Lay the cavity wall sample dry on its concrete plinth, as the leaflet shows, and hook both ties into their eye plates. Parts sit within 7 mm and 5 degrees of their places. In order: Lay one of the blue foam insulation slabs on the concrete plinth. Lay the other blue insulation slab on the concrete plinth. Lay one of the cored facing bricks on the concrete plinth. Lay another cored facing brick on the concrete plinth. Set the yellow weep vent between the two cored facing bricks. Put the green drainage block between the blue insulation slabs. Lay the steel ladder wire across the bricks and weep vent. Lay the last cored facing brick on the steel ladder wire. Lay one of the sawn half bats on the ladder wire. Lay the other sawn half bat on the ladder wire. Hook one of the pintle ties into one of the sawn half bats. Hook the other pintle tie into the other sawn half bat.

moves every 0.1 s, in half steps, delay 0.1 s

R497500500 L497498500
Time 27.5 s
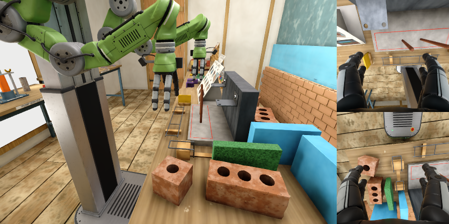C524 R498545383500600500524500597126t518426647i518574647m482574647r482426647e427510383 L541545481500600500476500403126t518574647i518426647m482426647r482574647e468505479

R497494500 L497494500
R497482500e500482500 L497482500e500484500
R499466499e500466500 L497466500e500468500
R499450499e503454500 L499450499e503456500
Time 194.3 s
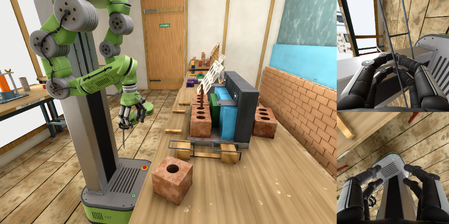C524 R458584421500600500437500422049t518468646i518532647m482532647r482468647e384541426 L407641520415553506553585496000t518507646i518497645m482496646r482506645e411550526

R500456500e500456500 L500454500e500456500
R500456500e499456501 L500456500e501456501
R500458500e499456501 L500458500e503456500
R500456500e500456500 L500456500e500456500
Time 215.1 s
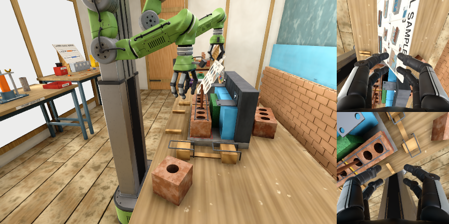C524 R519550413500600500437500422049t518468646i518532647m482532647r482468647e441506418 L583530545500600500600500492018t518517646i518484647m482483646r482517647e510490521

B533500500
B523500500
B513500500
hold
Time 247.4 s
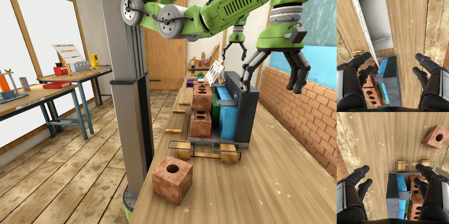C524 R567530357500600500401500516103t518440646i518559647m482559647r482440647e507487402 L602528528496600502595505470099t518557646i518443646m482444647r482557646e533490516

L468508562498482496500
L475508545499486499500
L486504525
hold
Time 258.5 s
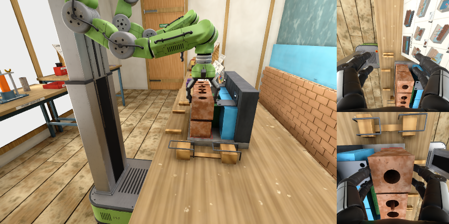C524 R535558417501600500401501516085t518447647i518548647m482548647r482448647e457502421 L538530550499600500599501483099t518557646i518443646m482444647r482557646e469494527

hold
hold
hold
R497502500t500506501i500489500m500489500r500513501
Rt500499500i500499500m500499500r500500501
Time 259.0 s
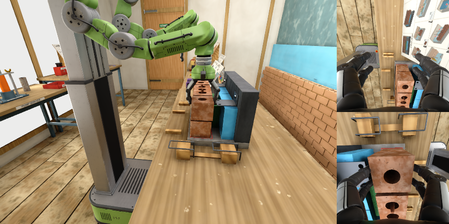C524 R535559417500600500401501516085t518447647i518548647m482549647r482448647e457503421 L538530550499600500599500483099t518557646i518443646m482444647r482557646e469494527

Ri500501500m500501500r500499500
Rt500499500i500501500m500501500r500499500
Rt500498500i500502500m500502500r500499500
Rt500497500i500503500m500503500r500497500
Rt500494499i500507500m500507500r500494500
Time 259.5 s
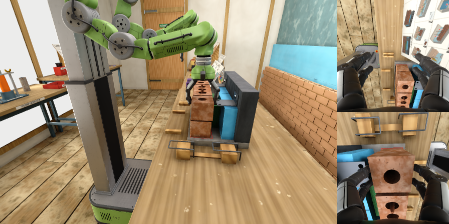C524 R535559417501600500401501517089t518446647i518551647m482551647r482446647e457503421 L538530550499600500599500483099t518557646i518443646m482444647r482557646e469494527

Ri500506500m500505500r500493499
Rr500492499
Rm500501500r500492499
Rr500492499
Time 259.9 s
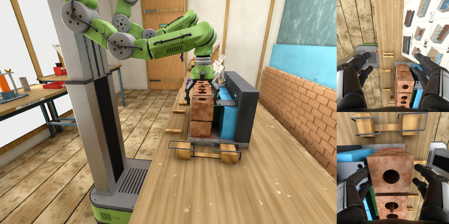C524 R534560417501600500401501517097t518444647i518557647m482556647r482444647e457503421 L538530550500600500599500483099t518557646i518443646m482444647r482557646e469494527

Rt501495499r500491499
R500500500
R499498499r500490498
R499488499r500490498
R499474499r500490498
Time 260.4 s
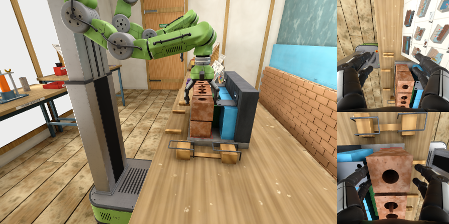C524 R534559417501600500401501517099t519442646i518557647m482557647r482443647e457503421 L538530550500600500599500483099t518557646i518443646m482444647r482557646e469494527

R499460499
R497452500t499502500r500501500
R497458500t499503501r500507501
Rr500508501
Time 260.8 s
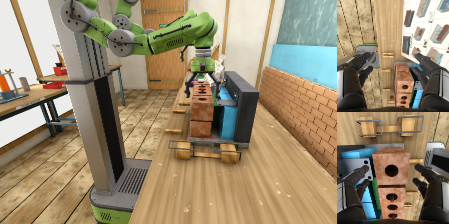C524 R534551417501600500401501516101t519440646i518557647m482557647r482435646e457500421 L538530550499600500599501483099t518557646i518443646m482444647r482557646e469494527

Rt500502501r500506501
R499500499t500501500
hold
Rr500501500
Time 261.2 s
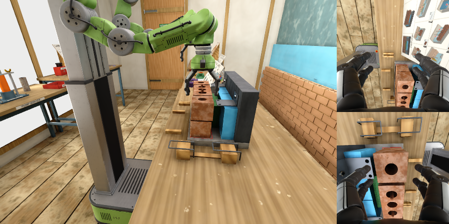C524 R534550417501600500401501516098t518443647i518557647m482557647r482442647e457499421 L538530550500600500599500483099t518557646i518443646m482444647r482557646e469494527

hold
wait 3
R497498497
hold
hold
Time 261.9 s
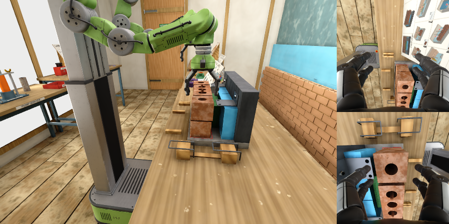C524 R534550417501600500401501516098t518443647i518557647m482557647r482443647e457499421 L538530550500600500599500483099t518557646i518443646m482444647r482557646e469494527

hold
R497484497500502500500t500494500i500506500m500506500r500494500
R497470492500504500500
R496466478501508501500
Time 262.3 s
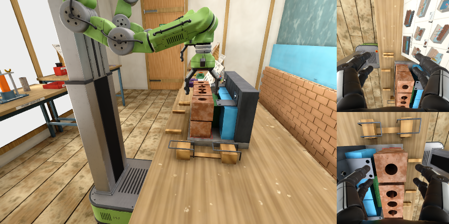C524 R534548417501600500402501517104t518440647i518560647m482559647r482441647e457499421 L538530550499600500599500483099t518557646i518443646m482444647r482557646e469494527

R494472465503512503500
R492484449506516503500
R487498437506520503500
R477514433506524503500
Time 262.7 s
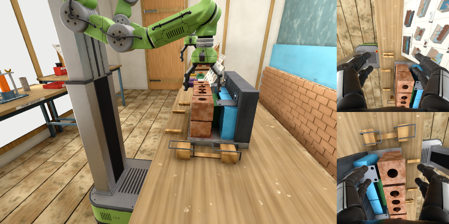C524 R533543408500600503404499527110t518437647i518563647m482562647r482438647e458496418 L538530550499600500599500483099t518557646i518443646m482444647r482557646e469494527

R466528436506524503500
R455546440506524500500
R444560443506524497500
R440572450501526496500
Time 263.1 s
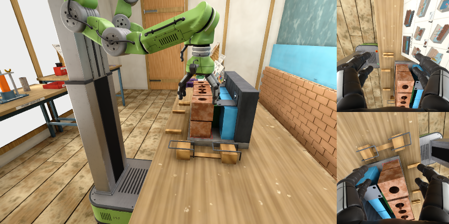C524 R524552394500600508411497545110t518437647i518563647m482562647r482438647e452501415 L538530550499600500599500483099t518557646i518443646m482444647r482557646e469494527

R441580455497526497500
R447586463494526500500
R455588470490524502500
R465582479489520503500
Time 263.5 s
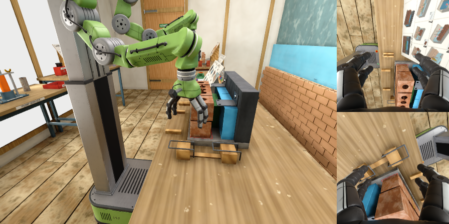C524 R514568386502600506420498560110t518437647i518563647m482562647r482437647e445507416 L538530550500600500599500483099t518557646i518443646m482444647r482557646e469494527

R475572486490516505500
R485558492493510502500
R491544498
R496522499
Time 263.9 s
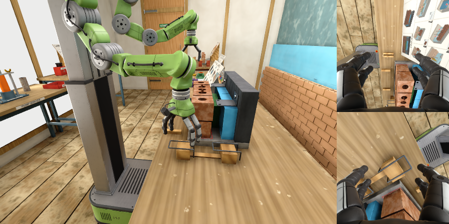C524 R510583383500600500426500567110t518437647i518563647m482562647r482437647e442511417 L538530550499600500599500483099t518557646i518443646m482444647r482557646e469494527

hold
hold
hold
hold
R500512503
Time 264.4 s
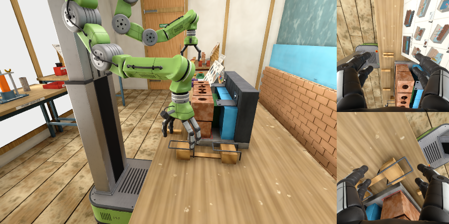C524 R510584383500600500426500567110t518437647i518563647m482562647r482437647e441512417 L538530550500600500599500483099t518557646i518443646m482444647r482557646e469494527

R500528503
R500536503
R501534501
R500530500
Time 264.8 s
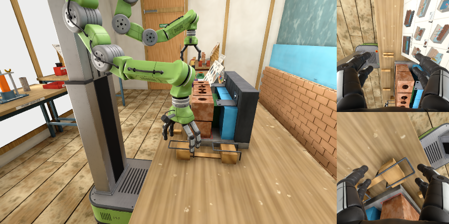C524 R510589383500600500426500567110t518437647i518563647m482562647r482437647e442513417 L538530550500600500599500483099t518557646i518443646m482444647r482557646e469494527

R497522500
R497510500
hold
hold
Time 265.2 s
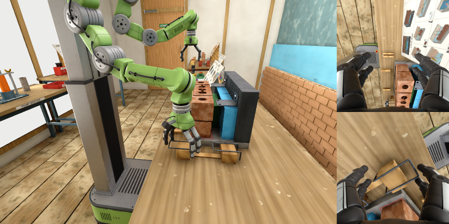C524 R510594383500600500426500567110t518437647i518563647m482562647r482437647e443514417 L538530550499600500599500483099t518557646i518443646m482444647r482557646e469494527

hold
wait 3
Rt500507500i500495500m500495500r500505500
Rm500491500r500509500
Rt500505500m500496500r500504500
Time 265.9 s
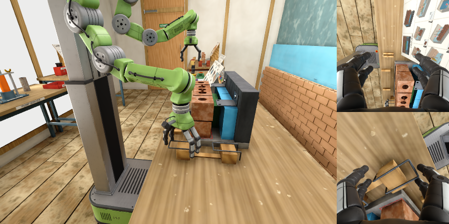C524 R510594383500600500426500567102t518442647i518559647m482558647r482441647e443514417 L538530550499600500599500483099t518557646i518443646m482444647r482557646e469494527

Ri500495500m500496500r500504500
Rt500501500i500500499m500497500r500499500
Ri500501500
Rt500503500i500501500
Rt500501500i500494501m500497500r500504500
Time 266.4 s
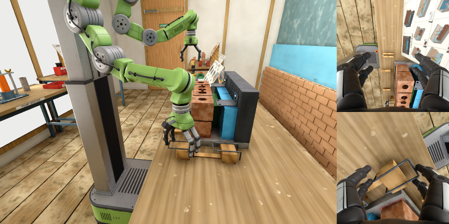C524 R510594383500600500426500567099t518444647i518559646m482554647r482442647e443514417 L538530550499600500599500483099t518557646i518443646m482444647r482557646e469494527

Rt500504501i500488501m500492501r500510501
Ri500488501m500492501r500510501
Rr500510501
Rm500495500
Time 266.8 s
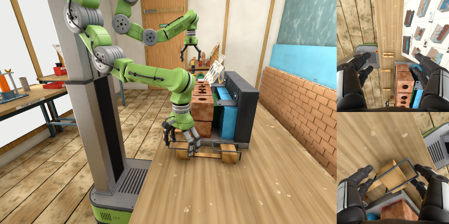C524 R510594383500600500426500567091t518448648i518555647m482549647r482442647e443514417 L538530550499600500599500483099t518557646i518443646m482444647r482557646e469494527

Rt500501500
hold
hold
hold
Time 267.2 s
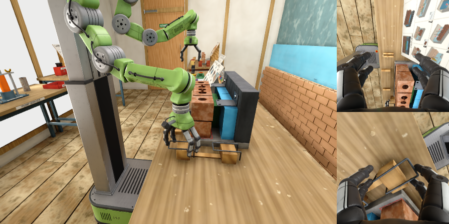C524 R510594383500600500426500567090t518449648i518555647m482549647r482442647e443514417 L538530550499600500599500483099t518557646i518443646m482444647r482557646e469494527

R499496501t500498499i500498500m500505499r500505500
R499488501m500506499r500506500
R499480499i500497500m500506499r500507500
R499472499r500507500
R499466499i500494500r500508500
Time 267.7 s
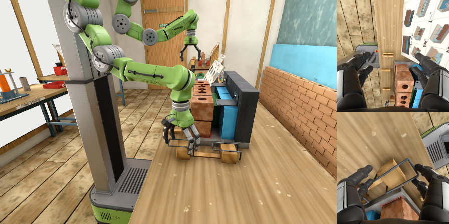C524 R510590383500600500426500567094t518447647i518557646m482555646r482444646e442513417 L538530550499600500599500483099t518557646i518443646m482444647r482557646e469494527

R497466500m500499500
R499468499i500493501r500508501
R499472501
R500478500i500500501m500499500r500499500
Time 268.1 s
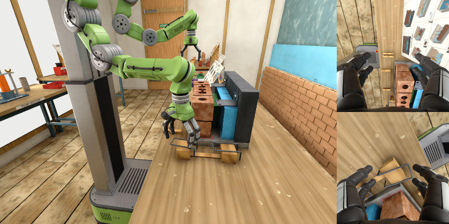C524 R510585383501600500426501567088t518447647i518551647m482554646r482451646e441513417 L538530550499600500599500483099t518557646i518443646m482444647r482557646e469494527

Ri500502500r500496500
hold
hold
hold
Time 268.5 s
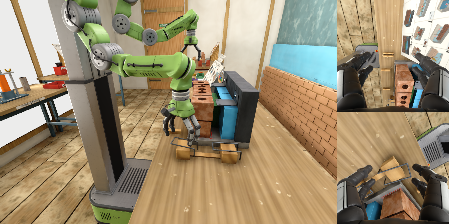C524 R510583383500600500426500567090t518447647i518552647m482554646r482448647e441512417 L538530550499600500599500483099t518557646i518443646m482444647r482557646e469494527

hold
Rt500499500i500502500m500500501r500498500
Rt500496501i500507501m500505501r500493501
Rt500487502i500514501m500509502r500490502
Rt500483500i500516500m500516500r500483500
Rt500487500i500509500m500511500r500489500
Ri500508499m500508499r500491499
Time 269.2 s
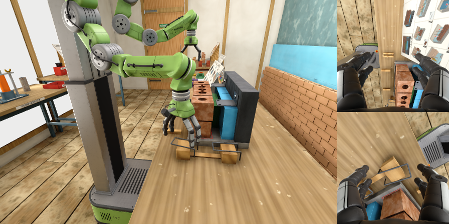C524 R510583383500600500426500567115t518435648i518566648m482564648r482436648e441512417 L538530550499600500599500483099t518557646i518443646m482444647r482557646e469494527

Rt500496499m500506499r500495499
hold
hold
R497484500500502500500t500508500i500494500m500493500r500505500
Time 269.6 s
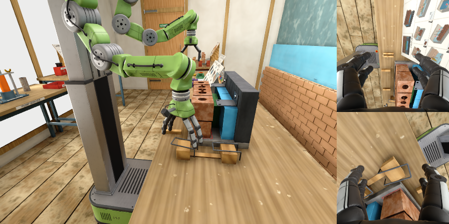C524 R510583383500600500426500567126t518427647i518574647m482574646r482427647e441512417 L538530550499600500599500483099t518557646i518443646m482444647r482557646e469494527

R497470500500506500500t500513500i500489500m500487500r500511500
R497468500501512501500i500489500m500488500r500511500
R496476499501516501500t500508499i500490499m500489499r500511499
R497486497503522500500t500505500i500489500m500488500r500511500e503490497
